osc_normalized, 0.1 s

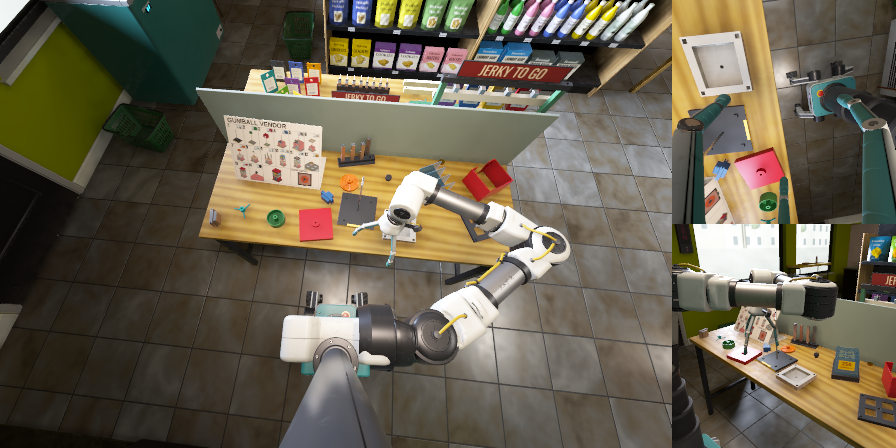R 350 -157 215, -5 10 -99, -74 67 11, 175, tips 0 -96 200, 83 48 200, -83 48 200. Base. Camera 57 -7 1127, 36 2 -93, 3 -100 0

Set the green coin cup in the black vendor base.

[0.002, 0.005, 0.010, -0.033, -0.023, 0.039, -1.00, 0.000, 0.000, 0.000, 0.000, 0.000, 0.000, 0.000, 0.000, 0.000, 0.000, 0.000, 0.000]
